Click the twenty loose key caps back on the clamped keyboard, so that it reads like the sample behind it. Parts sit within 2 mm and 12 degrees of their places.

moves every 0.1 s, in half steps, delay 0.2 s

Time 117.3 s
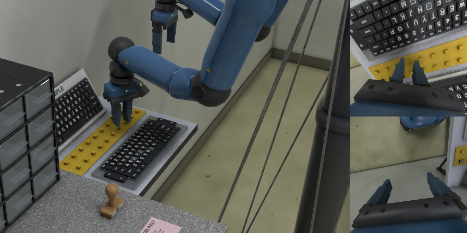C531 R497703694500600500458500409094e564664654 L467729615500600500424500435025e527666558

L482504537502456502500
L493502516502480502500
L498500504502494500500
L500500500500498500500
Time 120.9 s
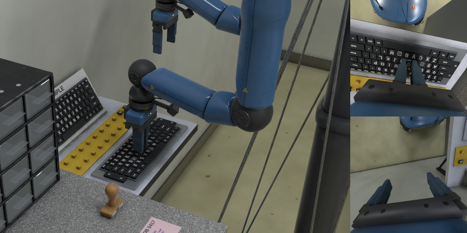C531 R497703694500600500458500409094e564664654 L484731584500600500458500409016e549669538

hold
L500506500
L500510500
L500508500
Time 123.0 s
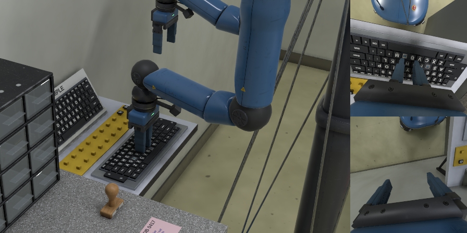C531 R497703694500600500458500409094e564664654 L485733588500600500458500409025e548669538

L500496500
L498488506
L488482529
L477480554
L469484576
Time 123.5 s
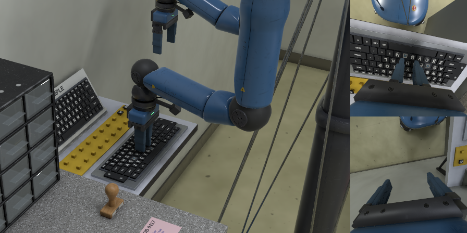C531 R497703694500600500458500409094e564664654 L485732588500600500458500409025e548669539

L462490593
L458494599
L458496599
L460498597
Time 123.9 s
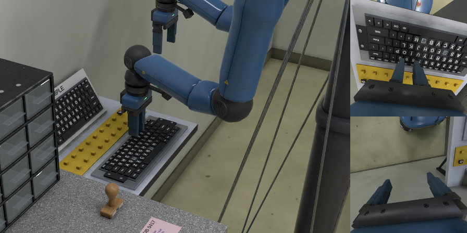C531 R497703694500600500458500409094e564664654 L479729604500600500458500409025e537669549

L462502593
L467504580
L474506564
L484506539
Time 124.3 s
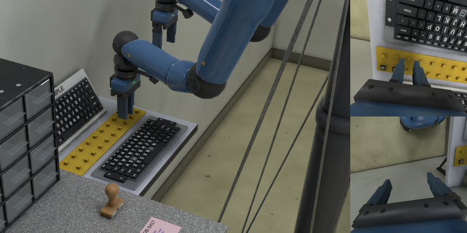C531 R497703694500600500458500409094e564664654 L469729626500600499458499409025e522663567

L493502518
hold
L500500500
hold
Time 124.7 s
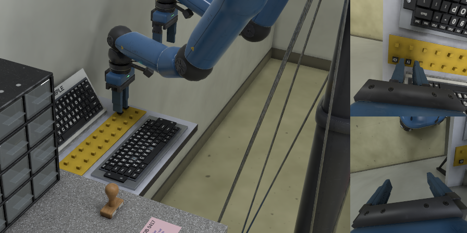C531 R497703694500600500458500409094e564664654 L465730636500600500458500409025e516657575

hold
L500512500
L500522500
L500516500
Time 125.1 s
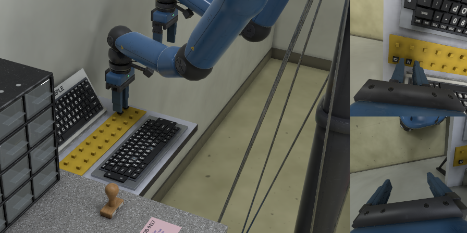C531 R497703694500600500458500409094e564664654 L465730636500600500458500409025e516657575

L500506500
L500502498
hold
hold
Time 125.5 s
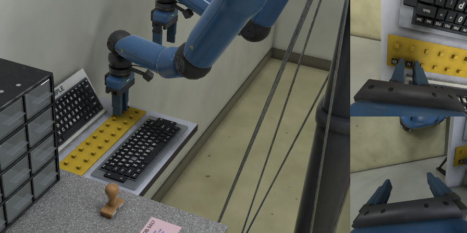C531 R497703694500600500458500409094e564664654 L465734636500600500458500409025e516657576

L500498500500500500489
hold
L500500500
hold
L500498500
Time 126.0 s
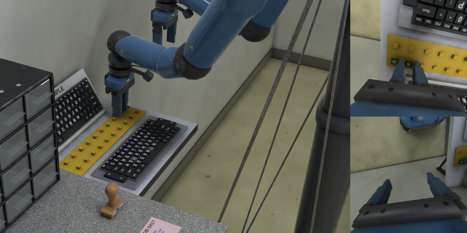C531 R497703694500600500458500409094e564664654 L465734636500600500458500409022e516657576

L502492500
L504484496
L513482477
L523486456
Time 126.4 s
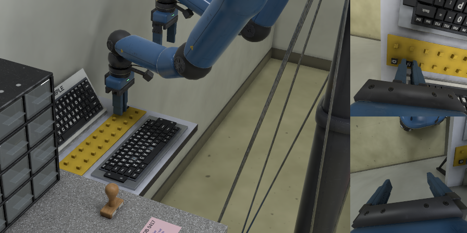C531 R497703694500600500458500409094e564664654 L465733635500600500458500409016e516657576

L534490438
L541490425
L543492421
L543496421
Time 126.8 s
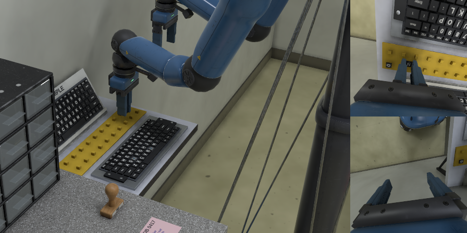C531 R497703694500600500458500409094e564664654 L470730627500600500458500409016e523663567

L543500421
L543502421
L541504423
L541508425
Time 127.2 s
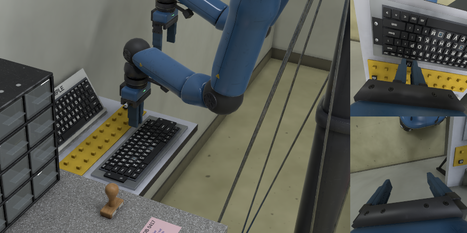C531 R497703694500600500458500409094e564664654 L480728609500600500458500409016e535668551

L536510436
L527510450
L516506469
L509504485
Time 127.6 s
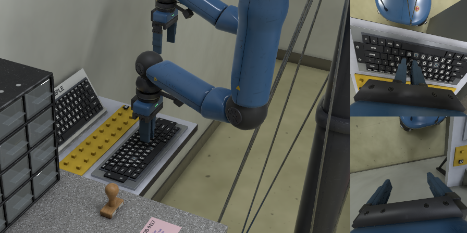C531 R497703694500600500458500409094e564664654 L489730593500600500458500409016e548669539

hold
L500500498
hold
hold
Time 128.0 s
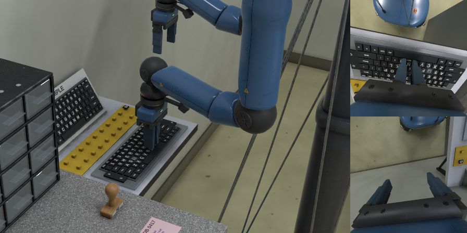C531 R497703694500600500458500409094e564664654 L491731589500600500458500409016e551669536

L500506500
L500512500
L500510500
L500506500500500500509
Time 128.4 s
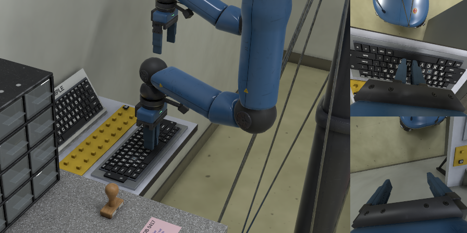C531 R497703694500600500458500409094e564664654 L491732589500600500458500409016e551669536

hold
hold
hold
hold
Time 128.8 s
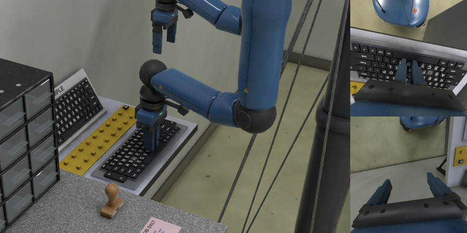C531 R497703694500600500458500409094e564664654 L491733589500600500458500409016e551669536

hold
L500500500
L502494502
L502490506
L507494514
L511500521
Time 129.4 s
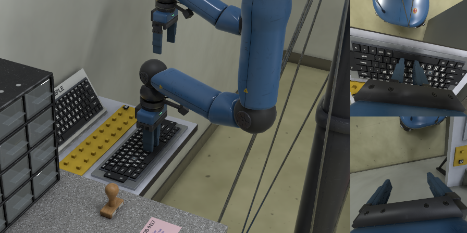C531 R497703694500600500458500409094e564664654 L491732589500600500458500409025e551669536

L507508516
L502512506
L500508500
hold
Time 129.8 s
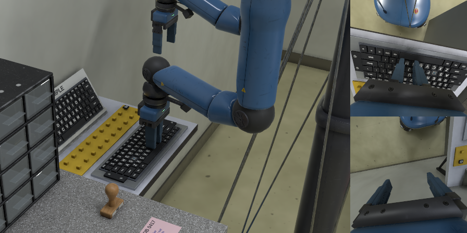C531 R497703694500600500458500409094e564664654 L493733592500600500458500409025e550669536

hold
hold
L500498500
L498488504
L490480525
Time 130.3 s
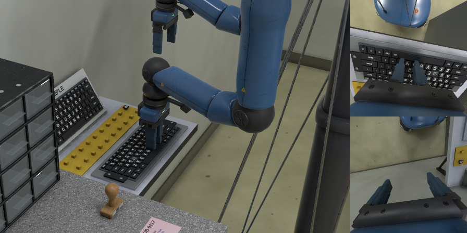C531 R497703694500600500458500409094e564664654 L493733592500600500458500409025e550669537

L479480547
L470486568
L463492583
L460494587
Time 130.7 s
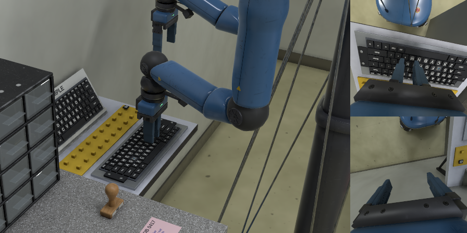C531 R497703694500600500458500409094e564664654 L490730597500600500458500409025e546669540

L462494587
L461496585
L461498583
L463502585
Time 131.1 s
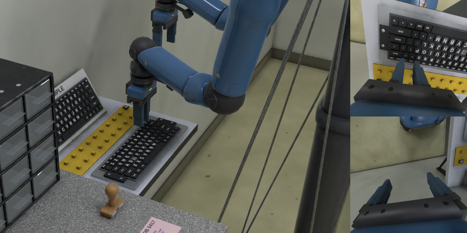C531 R497703694500600500458500409094e564664654 L482728617500600500458500409025e533667555

L463504585
L467504572
L476504556
L486504533
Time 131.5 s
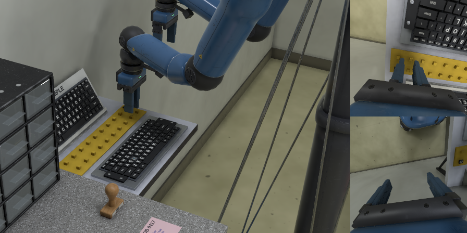C531 R497703694500600500458500409094e564664654 L473729635500600500458500409025e521660573

L493502514
L498500504
hold
hold
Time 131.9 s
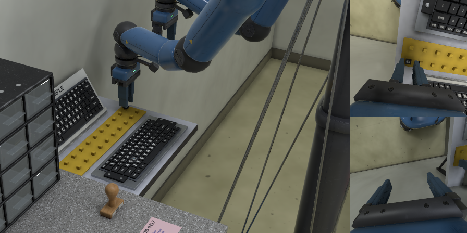C531 R497703694500600500458500409094e564664654 L469730644500600500458500409025e516654581

hold
L500514500
L500524500
L500516498
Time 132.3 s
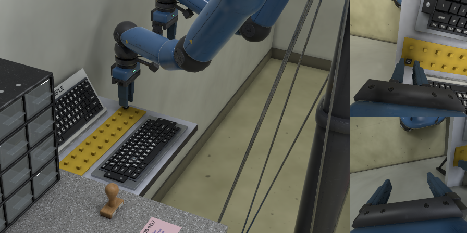C531 R497703694500600500458500409094e564664654 L469730644500600500458500409025e516654581

L500506500
hold
L500500500500500500489
hold
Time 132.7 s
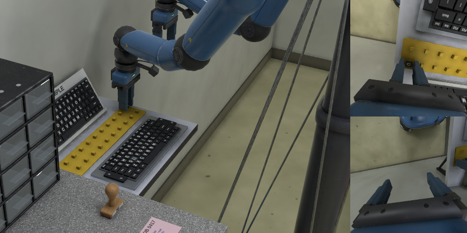C531 R497703694500600500458500409094e564664654 L469734644500600500458500409025e515654582

hold
hold
hold
hold
L500498500
